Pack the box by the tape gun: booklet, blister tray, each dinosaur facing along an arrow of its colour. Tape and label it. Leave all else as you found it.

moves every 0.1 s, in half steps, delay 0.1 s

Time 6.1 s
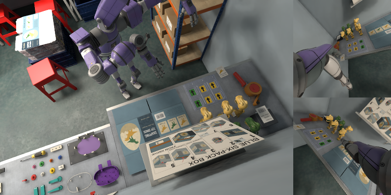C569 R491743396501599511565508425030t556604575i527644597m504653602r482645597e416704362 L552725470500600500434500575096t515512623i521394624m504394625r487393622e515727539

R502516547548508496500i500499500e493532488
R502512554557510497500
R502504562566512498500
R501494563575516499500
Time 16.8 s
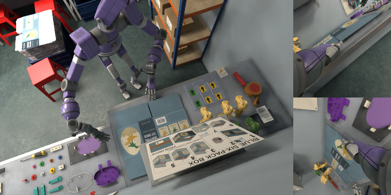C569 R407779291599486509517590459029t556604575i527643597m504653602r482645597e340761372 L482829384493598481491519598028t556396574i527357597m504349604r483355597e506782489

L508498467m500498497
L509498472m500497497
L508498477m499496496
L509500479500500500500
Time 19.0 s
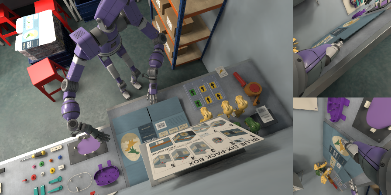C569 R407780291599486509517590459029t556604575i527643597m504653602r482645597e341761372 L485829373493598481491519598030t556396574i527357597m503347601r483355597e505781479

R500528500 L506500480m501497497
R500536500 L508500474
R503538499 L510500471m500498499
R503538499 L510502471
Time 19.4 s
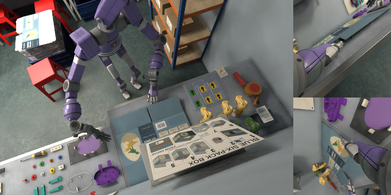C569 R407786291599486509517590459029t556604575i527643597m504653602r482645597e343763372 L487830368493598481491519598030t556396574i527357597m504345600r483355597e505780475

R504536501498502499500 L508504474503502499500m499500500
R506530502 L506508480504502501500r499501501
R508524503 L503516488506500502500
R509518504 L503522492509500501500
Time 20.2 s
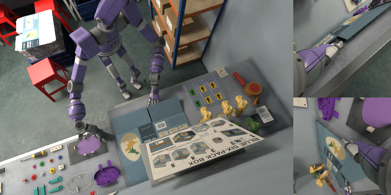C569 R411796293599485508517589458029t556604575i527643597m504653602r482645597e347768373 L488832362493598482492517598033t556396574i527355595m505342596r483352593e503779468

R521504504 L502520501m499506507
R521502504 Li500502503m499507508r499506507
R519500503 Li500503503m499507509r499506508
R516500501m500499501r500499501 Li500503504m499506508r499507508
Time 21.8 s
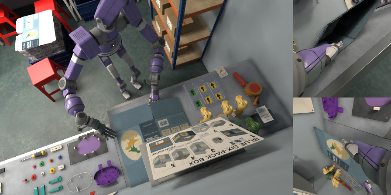C569 R421771293597479485515593467030t556604575i527643597m505655601r482650591e337761375 L489831361494598480492520598028t556396574i527358599m503347602r481356599e503779467

R550438504501512481500m498495504r501489512 L507524483r501506505
R554444509497508483500m497496503r500490510 L507524478518500505500i500499499r501505504
R552448513494506487500m498498501 L507524478m499508509r500506505e495478453
R553456518492504490500m499500500r499496504 L509526479r499506506
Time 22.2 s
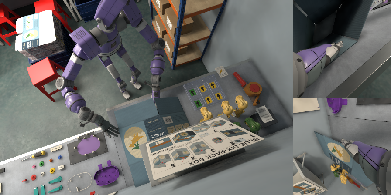C569 R430758294594472478519592465027t556604575i527643597m503649606r483642600e335756373 L491831356494598480492519598029t556396574i527357597m506348603r484358599e502778463

R558464522491500492500m500502498r499496504 L509526479
R559472523490498493500m501504496r499496503 L509528482
R552480520491498496500m501504497r498497503 L507528486m497508508r498506506
R539486514493498496500m501503498r498497503 L506530492r498505506
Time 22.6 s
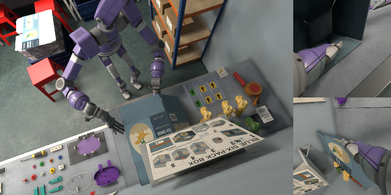C569 R441751299592468479521588458028t556604575i527643597m503651604r484642600e337753370 L492831351494598480492519598029t556396574i527357597m507347603r484357599e501775457

R524494507m501501499r497496503 L504530498m496508508
R513498502r497497503 Lr498505505
Lm496508508r498504504
R506502499r496498502 Lm495508508
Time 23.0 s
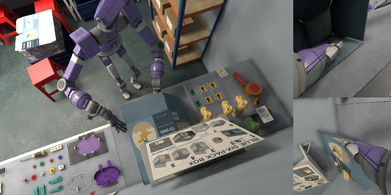C569 R444749301592467481522587456029t556604575i527643597m504653602r484642600e339755369 L492831349494598480492520598030t556396574i527357597m506347602r483356598e500775455

Rr496498502 Lr497503504
hold
R506502499500498500500r496498502 L500526507m495509509
R506504502r496499502e494494501 L494526508r498503503
R503504507498496499500r496499501 L486526510r499504504
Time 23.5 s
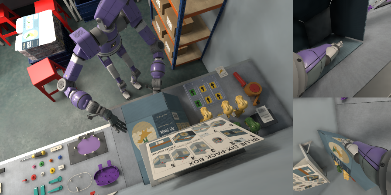C569 R445749301592467481522587456029t556604575i527643597m504653602r483643599e339755369 L492832349494598480492519598030t556396574i527357597m505346601r482354597e500775455

R501500510497494501500r496499501 L476528515m497510511r500504504
R497500515496492502500r496499501 L463528519m499511512
R492498519494490501500 L451528523m500513513r503506507
R484496523492488502500 L439526527m505514515r504508509
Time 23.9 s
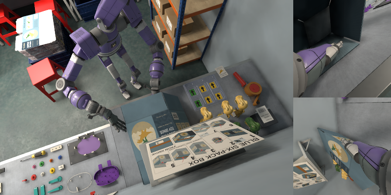C569 R444749304594468486522586454029t556604575i527643597m504653602r481646596e337752370 L489832351494598481491518598032t556396574i526356596m497343597r478352594e499776457

R477492523492488502500r498496504 L430526530m507514515r504508510
R473490525492488502500m500499501 L427528530i501501502m510514516r505509510
R469488528491488503500r500496504 L427526530i501502502m510515516
R469490528489490502500m500499502r501496504 L430526530i501501501m511516517r506509510
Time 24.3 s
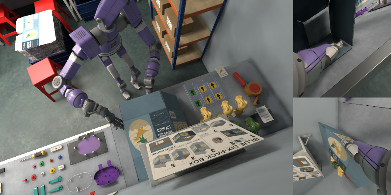C569 R440748310595470495524584451030t556604575i527643597m504654601r479646596e331750373 L477832354494598481490519598032t556396574i526356596m496344597r479353594e495781460

R473492525490490501500m500498502r501496504 L432528529i500502502m510517517r506510511e483510496
R477494521493490500500m500499502r502496505 L442528526i500501501m508517517r507510511
R482496517496492499500 L452528521m508518518
R489498512497494498500r502496505 L464528517m509519518r506511511
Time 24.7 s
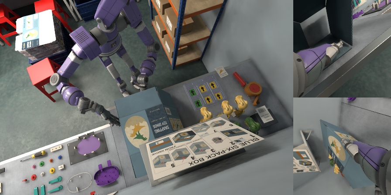C569 R433747315596472504525581447030t556604575i527643597m505653602r481645597e327751378 L465832358494598480489519598031t556396574i527357597m500345599r481354596e491785462

R496498507498496499500m499499501r501497504 L473528516r506511511
Rm499498502 Lm510519518
Rm499499501 Lm510519517
Rm499499501r500498502 Li500499499m509520517
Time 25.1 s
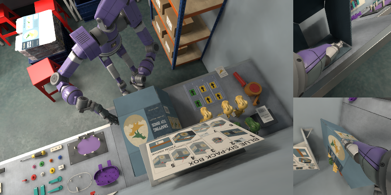C569 R432746317596473507526580446030t556604575i527643597m505654602r482645598e326752380 L462832359494598480489519598030t556396574i527357598m503346601r483355597e490786463

Lm509520517
Lm509520517
L485530512r504510510
R498502499501502498500 L478530514m509520517
R497502501504506498500 L467530517
R493502503505508496500 L459532518m507520517
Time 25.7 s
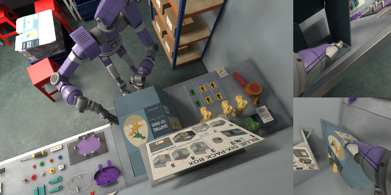C569 R431747317596473505525580446030t556604575i527643597m504654602r483645598e326752380 L460832360494598480489519597030t556396574i527356597m506346601r483355597e490787463

R491502506505506496500 L451532520r503510510
R487502508 L441530523m505520518
R482500512498498499500m500499501 L433530525
R475498519494492501500r498497503 L422530527t499500500
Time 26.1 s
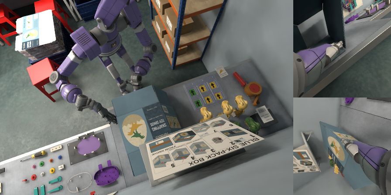C569 R429747319596472501524581446030t556604575i527643597m504653602r484645597e323752382 L452832362494598480489520597030t555396574i527356597m506346601r483355597e486789463

R469498525492488502500 L416530528t500500501e465508484
R465496527489484502500 L412530528t499500500m506521518e463508483
R465496527489482502500r497497502 L417532527e460508485
R464498529489482502500 L415530527t502501500e455508484
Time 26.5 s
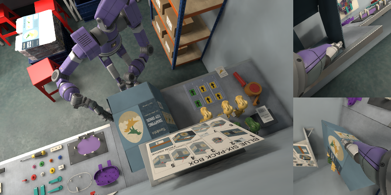C569 R421746324596475511526577442029t556604575i527643597m504653602r484644598e322758389 L437832365494598479488520597029t553396574i527356597m504346602r482355598e478792463

R466500530490484501500r497498502 L420530526t500499500e460506485
R467502528490486501500r497497503 L426530525t502500500e462504484
R473502523492486502500 L437530523t501500500e472498481
R479502517494488501500m499499501r498497503 L448530520t504501500e489490473
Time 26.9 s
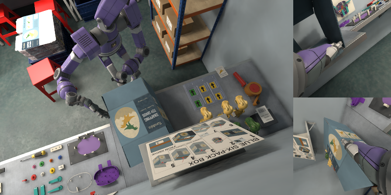C569 R414746331595479522530573439030t556604575i527643597m505653602r482643598e321763395 L423832368494598479488520597029t553395574i527356597m504346602r482356598e469795463

R487502513497492501500r498497503 L460530517e500488471
R493502507 L474530514t504502500e506488473
R498502503501496498500r498498503 L482530512r505509509e506488477
Lt503502500
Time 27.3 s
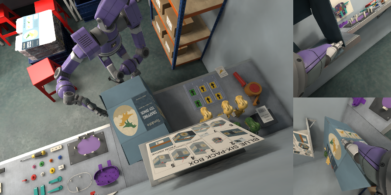C569 R411746334595481527532572438029t556604575i527643597m505653602r482643599e321764397 L418832370494598479488520597030t556396574i527356597m504346602r482355598e468794460

Rr499499502
Rr498500500 Lt501500501m506521518
Rr499501499
R512502501498498499500
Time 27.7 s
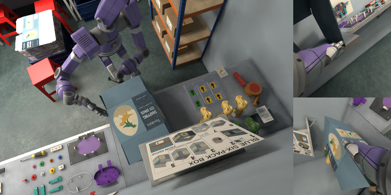C569 R411746334594481527532571438029t556604575i527643597m505653602r482644599e321764397 L417832370494598479488520597030t557397575i527356597m504346602r482355598e469794460

R529504503494496501500 L492530512t502501500e509490482
R559506508489494502500 L495528511t501500500e516486479
R591510515482492505500m499499501r500500499 L501526510r505509509e518484481
R609516524478492507500 L502526511r505509508e514486483
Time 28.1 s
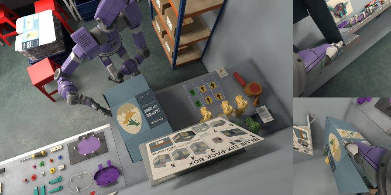C569 R420747335594485531532568434030t556604575i527643597m504654601r481645597e322763394 L418831370493598479489520597030t557396574i527356597m505346602r483355598e471793458

R612524534479492506500r501500501 L502526511t502501500e509492487
R608532541483494503500m501499502r501499502 L499526509518504502500t501501500m504521517e504494491
R592540542487496501500 L496526509m502521517r501508508
R579546543490496501500m501499502
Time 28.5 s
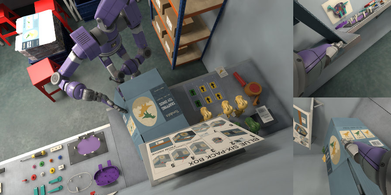C569 R443753343593495537533559426030t556604575i527643597m504654602r482646596e325754382 L419831370493598480490519598030t555396575i527356597m508347603r486357598e473791458

R567548537494496498500m501500500r501498502 Lr500507508
R555544532494498498500m500500499 Lt504501499m500521517r499508508
R544536524m500501498 Lt505501499
R524522507498498499500m500501499r500498502 Lm499521517r498508508
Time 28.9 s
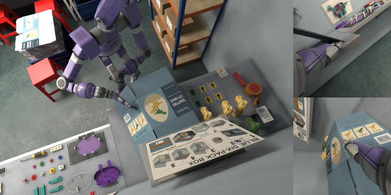C569 R457762351592497539534554423029t556604575i527643597m504653603r483646597e333759377 L419831370493598480490519598029t553396575i527356597m508347602r486356598e473791457

R503506485498498499500 L498526511t506501499m499521518r497507507
R484492458496498499500 L501524513t505501499m498521518
R471482432494498498500 L504522515t503500499r497507507
R463480415493498500500r499501500e495478489 L507520514t503500498m498521518r497507507
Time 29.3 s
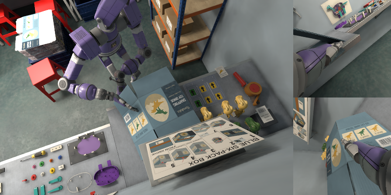C569 R457762346592497540535552422030t556604575i527643597m504654602r483644598e335760375 L419831370493598481491519598030t556397575i527356597m507347602r485356598e474791457

R460484408489498498500r499501499 L510518514t502500498r496507507
R461498407484498494500 L512516515t503500498m497520517
R461520404478500493500 L516514516t501500499m496520517r495506506
R461538404473500489500 L516514516m495519516r496505505
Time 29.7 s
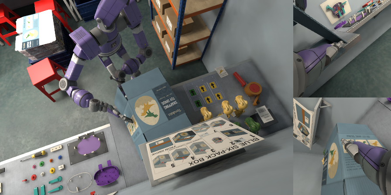C569 R448760326591499541538543418030t556604575i527643597m504654602r482643601e337761374 L420830371493598482492517598029t557396574i527356597m508349604r483357600e476791458

R462550405469500489500r500500499 L517512514m495517515r497504504
R466550417471500490500 L517506514t500500499m494516513r498503503
R474540435478500493500r500501499 L519498515t499500500m493515513r499502502
R484526458486500496500r500505494 L517486518512498501500t498500501m493513510
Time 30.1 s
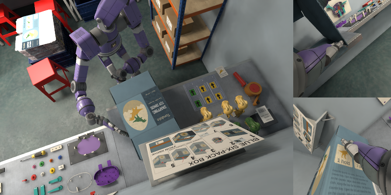C569 R440770307591500542541522412030t556604575i527643597m504654602r483640603e351773375 L423829373492598484493516598027t557396573i527356597m508352608r480360603e478791459

R492514480 L512472522512500501500m493510508r501496496
Rm500499501 L504460534516508498500m495506504r502495495e524484489
L495452554522522496500m499497498r502495495e534476482
R500502500500500500500m500499500 L489452574532536492500m503488489e534470477
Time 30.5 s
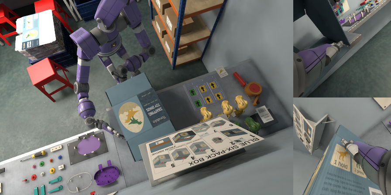C569 R438772303591500542542518411030t556604575i527643597m504654602r483642601e356774373 L425821380493599492497508600022t555396574i527356597m500363616r481357599e482789459

L484450593538546489500m504486488e528466473
L487444595538548494500e525466473
L496436589533544501500m501495494
L515424570522538510500
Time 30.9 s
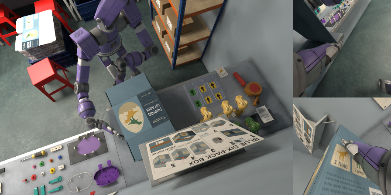C569 R438772303591500542542517411030t556604575i527643597m504653601r483642601e356774373 L422809400500598518529483594029t555396574i527356597m504348604r482355598e489782454

L534410547512528522500
L550400533503518531500
Rm500500501 L557396526500514536500
L561392524498514539500
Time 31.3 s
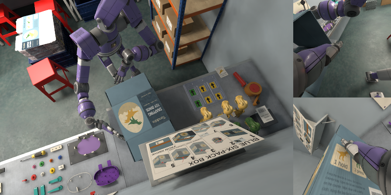C569 R438772303591500542542517411030t556604575i527643597m504654601r483642601e356774373 L430789410487596524550485586030t555396574i527356597m504347602r482355598e499776457

Rm500499502 L560390521497514541500m500500501
L560394521498512539500
Rm500499501 L562394519498512539500
L560392521498512539500
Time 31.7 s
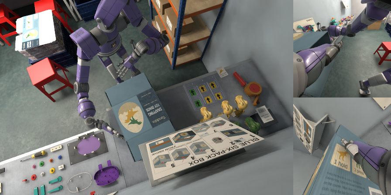C569 R438772303591500542541517411030t556604575i527643597m505654602r483642601e356774373 L442765414462589524560504580030t555396574i527356597m504347602r482355598e510771467

L559396520498512539500
L563406518498508539500m500499499
L567424511499500540500
Rm499499501 L572464500505486539500
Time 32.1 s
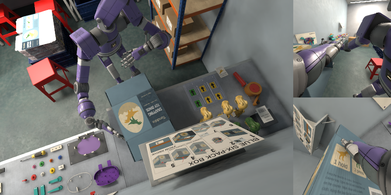C569 R438772303591500542541517411030t556604575i527643597m505654602r483642601e356774373 L454743418439576525561524576030t555396574i527356597m504347602r482355598e514767472

L584504486511470538500
L587536478516458537500e474552572
L587554474518450538500e462556571
Rm500498502 L589564471520446538500
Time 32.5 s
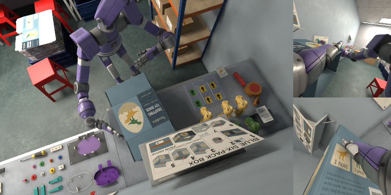C569 R438772303591500542541517411030t556604575i527643597m504654601r483642601e356774373 L471745415416552512532531589030t555396574i527356597m504346601r482355598e512774484

L589568471520444538500
L585566473519446537500
L585566473519446537500
L587566471520446538500
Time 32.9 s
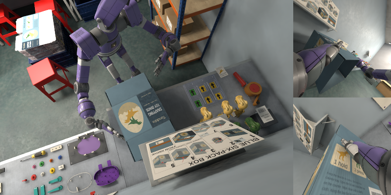C569 R438772303591500542541517411030t556604575i527643597m504653602r483642601e356774373 L490758407406527480485520597030t555396574i527356597m504346601r482355598e504783499

L585564470519446537500
L582562471519446537500
L577558472519446537500
L563550477516456530500
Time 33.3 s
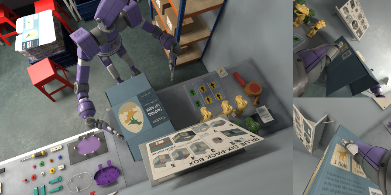C569 R438772303591500542541517411029t556604575i527643597m504653602r483643601e356774373 L509770400416507446445496584030t555396574i527356597m504346601r482355597e497787506

L542534484511470519500
L525520488507480512500
hold
L501502498
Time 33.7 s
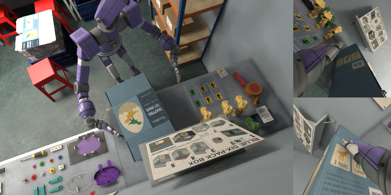C569 R438772303591500542541517411029t556604575i527643597m504653602r483643601e356774373 L518777396429500430431482570030t555396574i527356597m504346601r482355598e494789508

hold
Rm500499501
hold
Rr500500499
R502498501m500499502 L498500499
Rr500500499
Rr500501499
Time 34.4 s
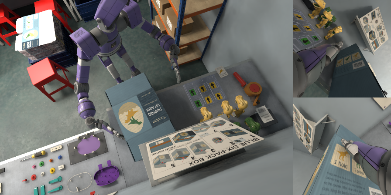C569 R438772303591500542541518411030t556604575i527643597m504653602r483641603e356774373 L518777396429501430431483570030t555396574i527356597m504346601r482355598e494789508

Rm501500500r499505494
Rr499505493
Rm500499500r500503496
Rt514492503i499499502m500499501
Rt529464517i497494506m500493505
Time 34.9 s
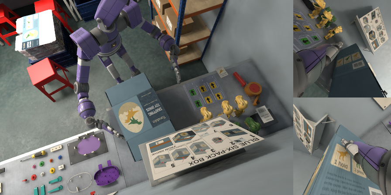C569 R438772303591500542542518411030t556604575i527643597m504654602r483642601e356774373 L518777396429501430431483570030t555396574i527356597m504346601r482355598e494789508

Rt522430533i495490509m500487506r502496502
Rt488404538i495489508m500481506r504492503
Rt444398520m500483503r504491503
Rt439427502i499496502r502497498
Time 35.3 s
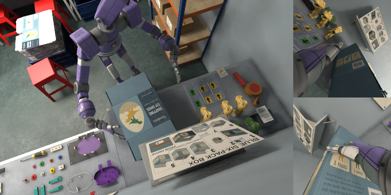C569 R438772303591500542541518411083t580539607i522634605m504641608r485637605e356774373 L518777396429501430431483570030t555396574i527356597m504346601r482355598e494789508

Rt449456486r501499498
Rt475480486r500498499
Rt492493494
Rt500498498
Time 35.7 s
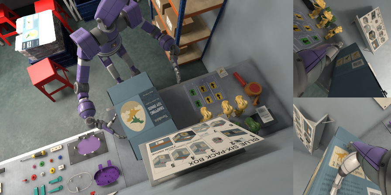C569 R438772303591500542542518411096t514464606i521630607m504631609r487632604e356774373 L518777396429501430431483570030t555396574i527356597m504346601r482355598e494789508

Rt503500498
Rt504500497
Rt501501499 Lt514509503i499502502m500502501
Rt499500501 Lt529536517i497506506m500504502r501501500
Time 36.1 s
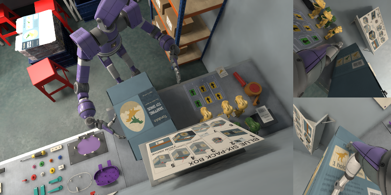C569 R438772303591500542542517411096t516463605i521630607m504631609r487631604e356774373 L518777396429501430431483570030t555396574i527356597m504346601r482355598e494789508

Lt523570533i495510508m500514506r503507504
Lt489596537i495508506m500518505r504508505
Lt443601520i497508505m500517503r504509504
Lt437574501
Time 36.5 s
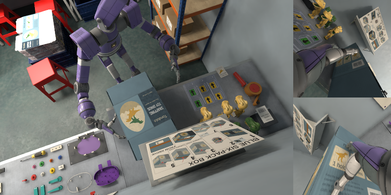C569 R438772303591500542542518411096t515463606i521630607m504631609r487631604e356774373 L518777396429501430431483570083t581461607i522366604m504361608r485361602e494789508

Lt457539491r501503501
Rt499501501 Lt481516491r500503501
Lr500503501
Rt499501500 Lt496502497
